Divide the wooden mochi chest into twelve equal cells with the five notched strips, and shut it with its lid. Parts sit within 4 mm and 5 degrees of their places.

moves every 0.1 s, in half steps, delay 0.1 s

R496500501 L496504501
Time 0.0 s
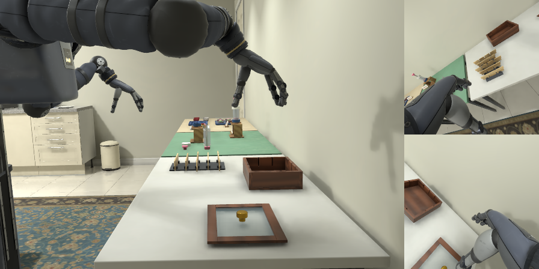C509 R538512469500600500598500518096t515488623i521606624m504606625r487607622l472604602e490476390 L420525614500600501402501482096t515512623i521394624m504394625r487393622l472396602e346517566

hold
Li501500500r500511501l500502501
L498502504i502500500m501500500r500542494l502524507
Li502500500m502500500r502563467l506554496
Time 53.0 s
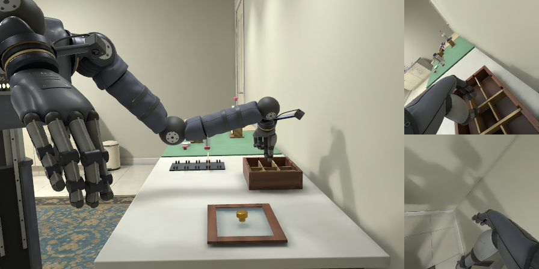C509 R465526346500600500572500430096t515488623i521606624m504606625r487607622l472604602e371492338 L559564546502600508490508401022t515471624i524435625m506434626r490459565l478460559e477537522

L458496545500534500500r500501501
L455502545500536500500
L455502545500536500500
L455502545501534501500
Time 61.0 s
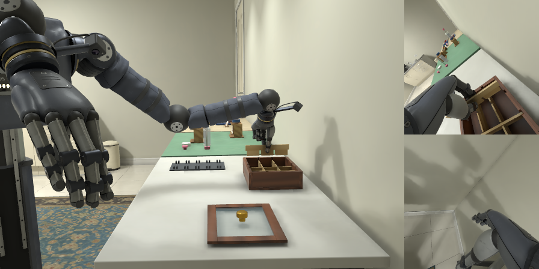C509 R465526347500600500572500430096t515488623i521606624m504606625r487607622l472604602e371492338 L561561558500600507498507400000t515460624i524446625m506446625r490458556l478458551e480529533

L500508500
hold
hold
L500508500501502499500
L500514500501504499500
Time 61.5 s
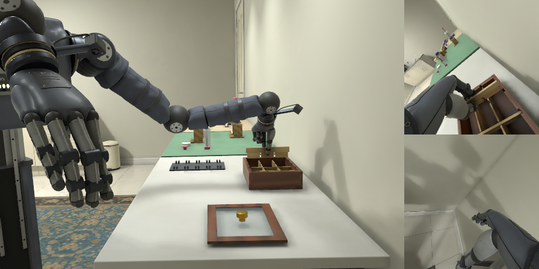C509 R465526347500600500572500430096t515488623i521606624m504606625r487607622l472604602e371492338 L561563558500600507498507400000t515460624i524446625m506446625r490458556l478458551e480529532

L499522499501504499500e494502505
L500526497e496502504
L500526500
L500520500
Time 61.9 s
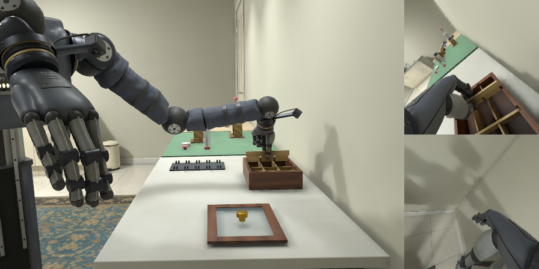C509 R465526347500600500572500430096t515488623i521606624m504606625r487607622l472604602e371492338 L561567558501600508495508400000t515460624i524446625m506446625r490458556l478458551e478530533

L500510500
L500504500
hold
hold
L500504500
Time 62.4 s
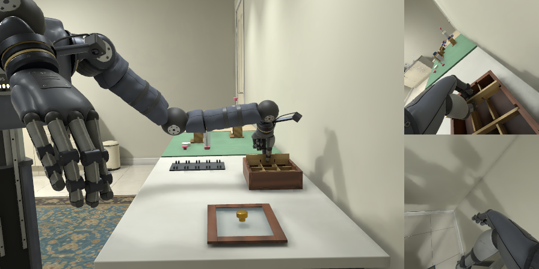C509 R465526347500600500572500430096t515488623i521606624m504606625r487607622l472604602e371492338 L561569558501600508496508400000t515460624i524446625m506446625r490458556l478458551e478531532

L500506500500498503500
L500508500
L500510500
L500512500
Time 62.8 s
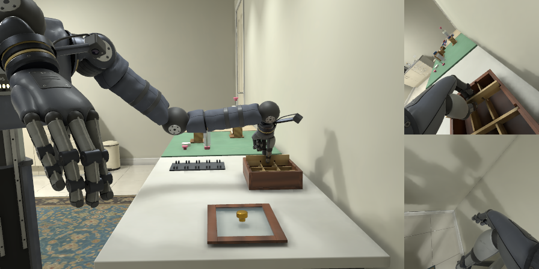C509 R465526347500600500572500430096t515488623i521606624m504606625r487607622l472604602e371492338 L561570558500600508496508400000t515460624i524446625m506446625r490458556l478458551e479531532

L500512500
L500514500
L500514500
L500512500
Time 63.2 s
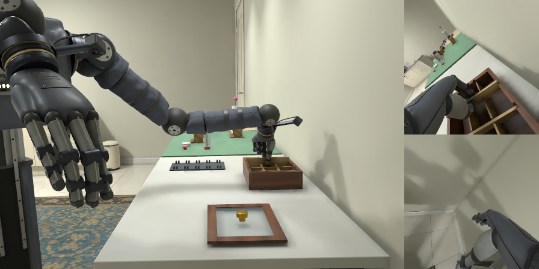C509 R465526347500600500572500430096t515488623i521606624m504606625r487607622l472604602e371492338 L561573558500600508496508400000t515460624i524446625m506446625r490458556l478458551e479531531

L500512500
L500514500
L500512500
L500512500
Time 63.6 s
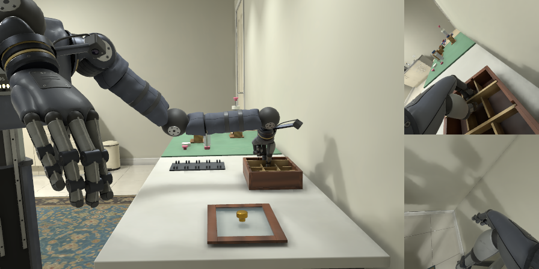C509 R465526347500600500572500430096t515488623i521606624m504606625r487607622l472604602e371492338 L561575558500600508496508400000t515460624i524446625m506446625r490458556l478458551e478532530

L500512500
L500512500
L500514500
L499512501i497509497
